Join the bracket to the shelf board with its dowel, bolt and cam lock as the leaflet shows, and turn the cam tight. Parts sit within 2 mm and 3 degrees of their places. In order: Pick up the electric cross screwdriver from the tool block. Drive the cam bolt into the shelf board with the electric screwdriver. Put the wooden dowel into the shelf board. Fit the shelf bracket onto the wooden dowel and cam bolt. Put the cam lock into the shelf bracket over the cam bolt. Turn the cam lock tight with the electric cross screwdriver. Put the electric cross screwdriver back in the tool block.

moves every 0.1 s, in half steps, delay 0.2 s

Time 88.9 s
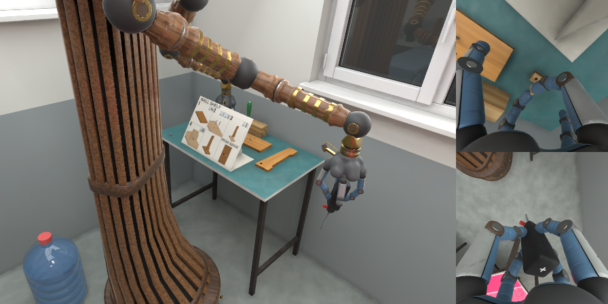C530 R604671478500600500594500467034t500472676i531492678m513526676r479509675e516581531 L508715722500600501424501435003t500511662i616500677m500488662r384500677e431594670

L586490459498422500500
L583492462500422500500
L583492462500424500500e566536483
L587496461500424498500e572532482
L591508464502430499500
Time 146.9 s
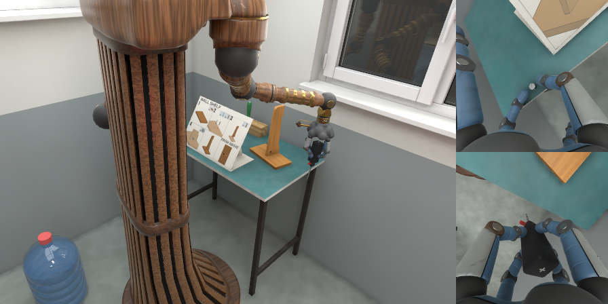C530 R620701603500600500590500544035t500472677i530492678m513526676r478509675e521610578 L422734695550572549570500429029t500525680i646500657m500476679r354500658e380644564

L495506496533500470500
L496506498533500470500t500499500
L496506498529500471500
L496504498523500477500
L499504498517500482500
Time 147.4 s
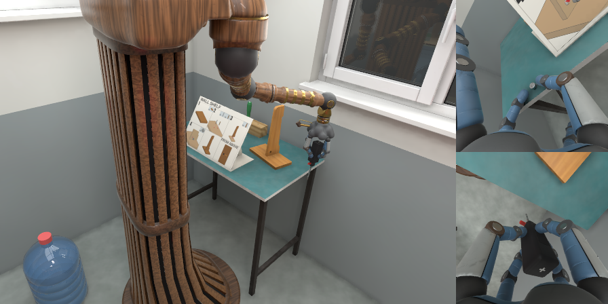C530 R620701603500600500590500544035t500472677i530492678m513526676r478509675e521610578 L421735695565538565571501429029t500524679i646500657m500476679r354500658e400655563

L501502497512500488500
L501500497506500494500
hold
hold
L499498498500502500500t500498500m500502500
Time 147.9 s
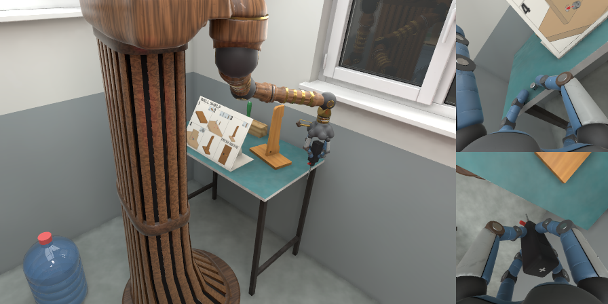C530 R620701603500600500590500544035t500472677i530492678m513526676r478509675e521610578 L421735695570517570571500429028t500524679i646500657m500476679r354500658e408659572

L502498499500506500500t500497499i499500501m500504499
L502496499500508500500t500498500i499500500m500501500
L502496499500508500500t500498499m500503499
L502496499500508500500t500500501i501500499m500500501
L503496501500506500500i503500497
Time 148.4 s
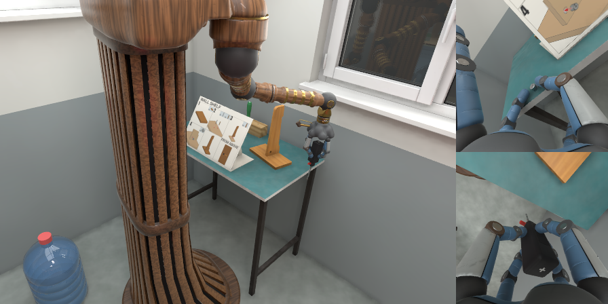C530 R620701603500600500590500544035t500472677i530492678m513526676r478509675e521610578 L421735695572517567568500427023t500521678i645500658m500478678r354500658e406659574

L502498499500504500500i503500497
L501498497i505500496
hold
Li505500496
Rt501529481i450505461 Lt500496500m500503500
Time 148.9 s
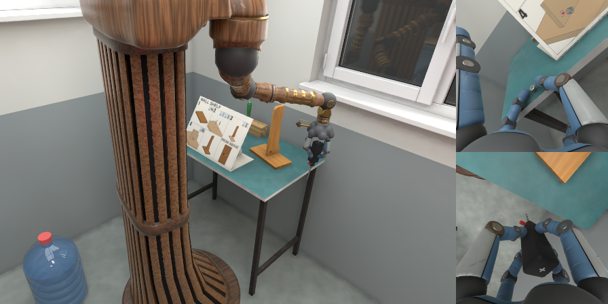C530 R620701603500600500590500544035t500472677i530492678m513526676r478509675e521610578 L422735695576517563564500423024t500522679i641500662m500478679r354500658e404658576

Lt500494500m500506500
Lt500494499
Lt500494499m500506499
Lt500498499m500503499
Lt500496498i498500501m500506497r501500501
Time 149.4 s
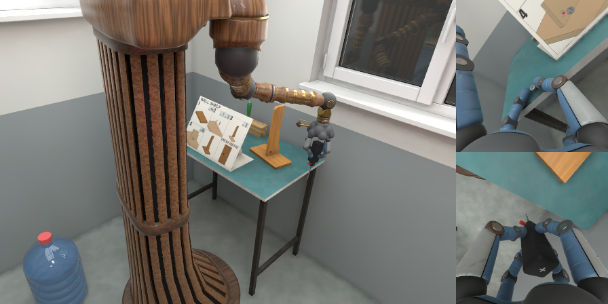C530 R620701603500600500590500544034t500472676i530492678m513526676r478509675e521610578 L422735695575518563564500423014t500516679i646500658m500483679r354500658e404658576

Lt500493496i495500505m500511494r505500504
Lt500492496i492500506m500513493r509500508
Li492500506m500512493
Li492500506r508500506
Li492500506r508500506
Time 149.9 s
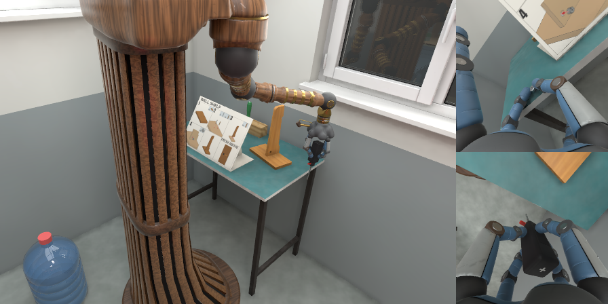C530 R620701603500600500590500544034t500472676i530492678m513526676r478509675e521610578 L422735695575518563564500423009t500514678i641500661m500485679r359500662e404658576

Li492500505r508500506
Lt500492496i492500505m500511494r508500505
Li492500505r504500502
Li492500505
Li491500505r504500502
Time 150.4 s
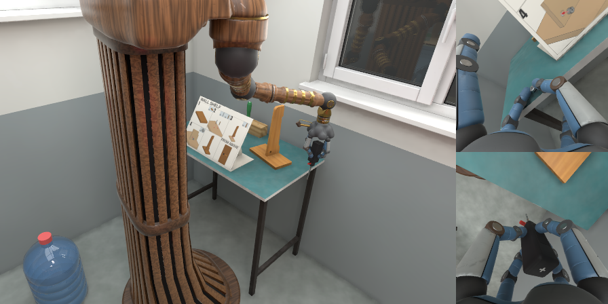C530 R620701603500600500590500544034t500472676i530492678m513526676r478509675e521610578 L422735695575518563564500423009t500514679i629500670m500485678r371500671e404658576

Lr506500503
L498496497
L490486487i497500501r505500503
L481468476501500502500r505500502e485490467
L480440470501500509500e467476434
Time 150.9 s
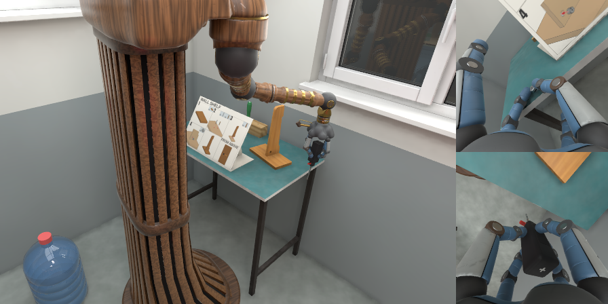C530 R620701603500600500590500544034t500472676i530492678m513526676r478509675e521610578 L422735695575517563564500423009t500513679i618500676m500485679r378500674e404658576

L484418465499502514500e459466413
L501412471499506522500i499500500r502500501e458464415
L521416488500508531500e454460432
L534418498500508535500e446454449
L538416501499512540500e428442466
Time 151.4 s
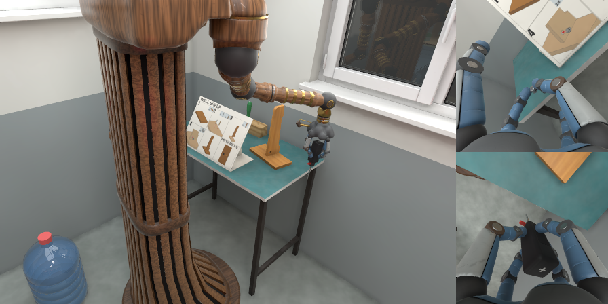C530 R620701603500600500590500544034t500472676i530492678m513526676r478509675e521610578 L418719688574527562563507423009t500513679i616500677m500485679r383500676e396651557

L542412500498516548500e408432488
L545412501500520549500
L545416501497522549500
L546424503494522548500
L550428505495524545500
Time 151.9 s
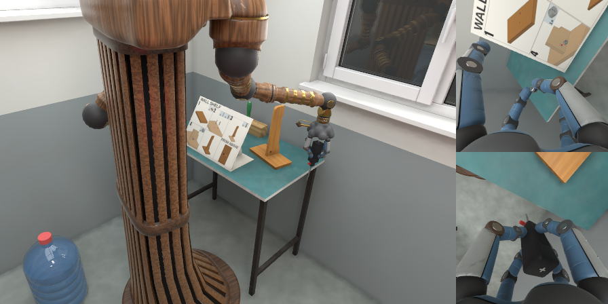C530 R620701603500600500590500544034t500472676i530492678m513526676r478509675e521610578 L429697689563557552544529415009t500513679i615500677m500485679r384500677e374634550

L549438508493524542500e483510592
L545448505492522537500e505526597
L544456504492520533500e498512609
L544462504490520530500e489498621
L543468505491520527500
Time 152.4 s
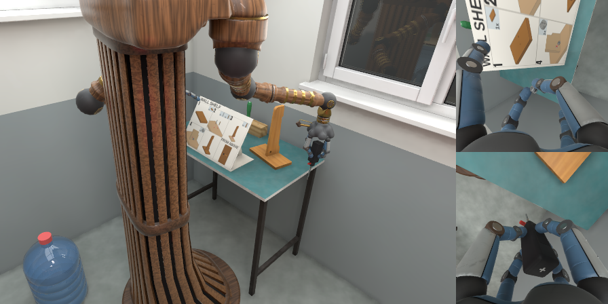C530 R620701603500600500590500544034t500472676i530492678m513526676r478509675e521610578 L442680690543583536510535407009t500513679i615500677m500485679r384500677e363630572

L543470505489520525500
L547470504488520523500
L550474505487520522500
L551476504489520521500
L553472506489520521500
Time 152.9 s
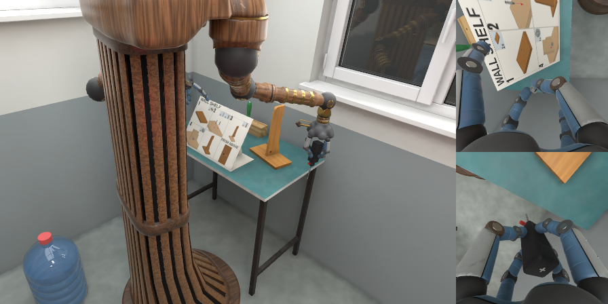C530 R620701603500600500590500544034t500472676i530492678m513526676r478509675e521610578 L453671691525594521484526405009t500513679i615500677m500485679r384500677e362628605

L554468505489518521500
L558464503488518519500
L560464503489518516500
L559460501489514513500
L557454498492510510500
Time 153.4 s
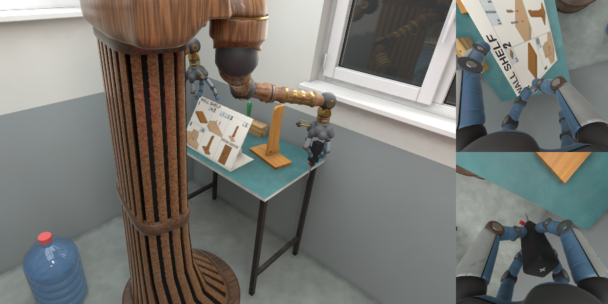C530 R620701603500600500590500544034t500472676i530492678m513526676r478509675e521610578 L468663692508599507463510408009t500513679i615500677m500485679r384500677e373620640

L542458496497506507500
L525470494
L510484494
L501494495499500498500
L498498497
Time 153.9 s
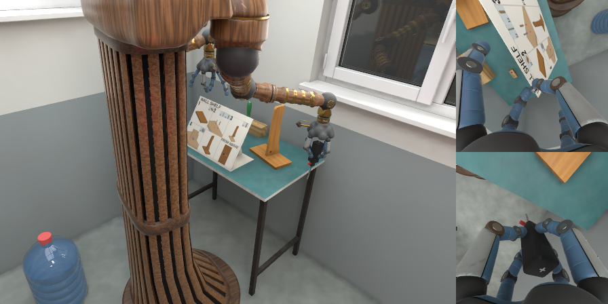C530 R620701603500600500590500544034t500472676i530492678m513526676r478509675e520610578 L481653693500600501455501411009t500513679i615500677m500485679r384500677e386614659

hold
hold
B502499493
B507496477
B512493460
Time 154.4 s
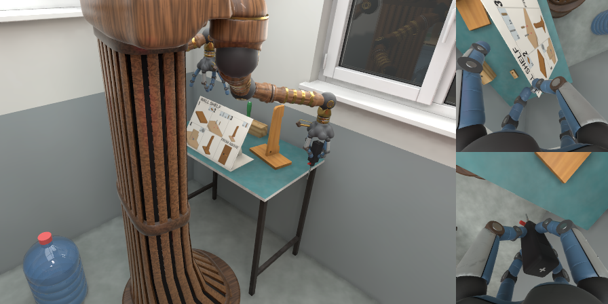C530 R620701603500600500590500544034t500472676i530492678m513526676r478509675e520610578 L481653692500600500455501411009t500513679i615500677m500485679r384500677e387614660

B516490448
Rt501530481r536494474 B518488441
L502496496501500502500 B518489442
L495496497501500502500t500492495m500510495 B515491450
B510493464
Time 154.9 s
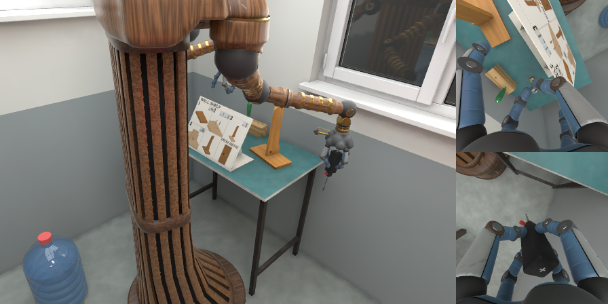C530 R639701577500600500596500529034t500472676i530492678m513526676r478509675e537610567 L516653687501600500441501419009t500513679i615500677m500485679r384500677e418614669

B504497482
hold
hold
hold
L505498494
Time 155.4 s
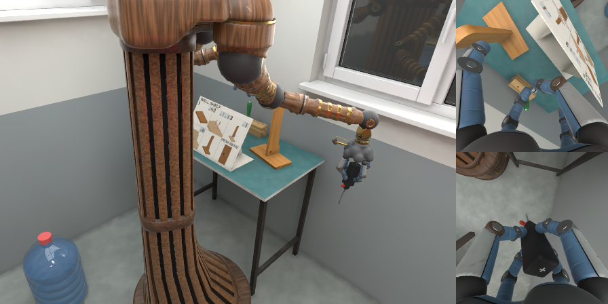C530 R649700556500600501598500518034t500472676i530492678m513526676r478509675e546610559 L539653679500600501432500426009t500513678i615500677m500484679r384500677e439613673

Lt500493496m500512493
hold
hold
hold
hold
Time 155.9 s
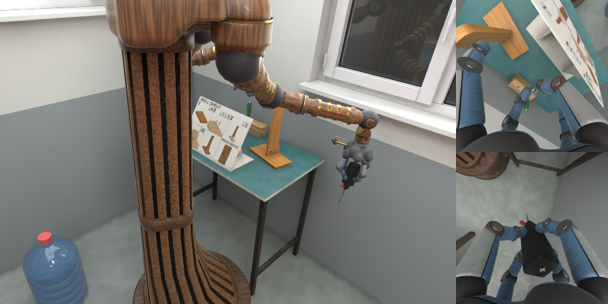C530 R649701556500600500598500518034t500472676i530492678m513526676r478509675e547610559 L540653679500600501432500426008t500513678i615500677m500485679r384500677e440614673

L514488494501500499500
L534478485
L555466459506502497500
L569460433508504494500
L561468403511506491500
